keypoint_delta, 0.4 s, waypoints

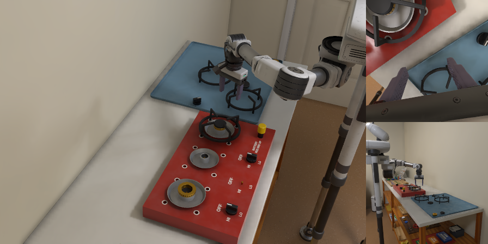R 225 1011 1474, 0 100 0, -74 0 67, 73. Base. Camera 1164, 2 62 78, 100 -4 0

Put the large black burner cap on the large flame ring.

R552500645489500492511499513 B500500500
